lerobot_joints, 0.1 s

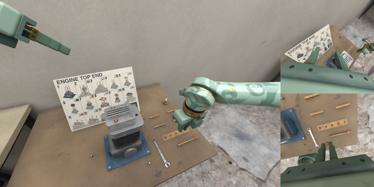R joints 104 47 -102 123 -124 96 27, 422 -181 155, 2 0 -100, 35 -94 1, 13. L joints 103 61 -48 117 -120 106 -9, 493 233 466, 58 -39 -71, -56 -83 0, 51. Torso joints 264. Base. Head 0 41. Camera 182 0 566, 75 0 -66, 0 -100 0
{"right_j1.pos": 104.3, "right_j2.pos": 47.1, "right_j3.pos": -101.8, "right_j4.pos": 123.3, "right_j5.pos": -123.7, "right_j6.pos": 96.5, "right_j7.pos": 27.0, "right_grip.pos": 12, "left_j1.pos": 103.1, "left_j2.pos": 61.2, "left_j3.pos": -47.8, "left_j4.pos": 117.4, "left_j5.pos": -119.9, "left_j6.pos": 106.2, "left_j7.pos": -9.3, "left_grip.pos": 46, "t1.pos": 263.5, "forward.pos": 0.0, "left.pos": 0.0, "turn_left.pos": 0.0, "pan.pos": 0.1, "tilt.pos": 41.4}

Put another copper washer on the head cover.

{"right_j1.pos": 109.6, "right_j2.pos": 40.6, "right_j3.pos": -98.0, "right_j4.pos": 122.6, "right_j5.pos": -118.0, "right_j6.pos": 101.2, "right_j7.pos": 29.9, "right_grip.pos": 0, "left_j1.pos": 103.0, "left_j2.pos": 61.2, "left_j3.pos": -47.8, "left_j4.pos": 117.4, "left_j5.pos": -119.8, "left_j6.pos": 106.1, "left_j7.pos": -9.3, "left_grip.pos": 46, "t1.pos": 263.8, "forward.pos": -0.2, "left.pos": 0.0, "turn_left.pos": 0.0, "pan.pos": 0.1, "tilt.pos": 41.4}
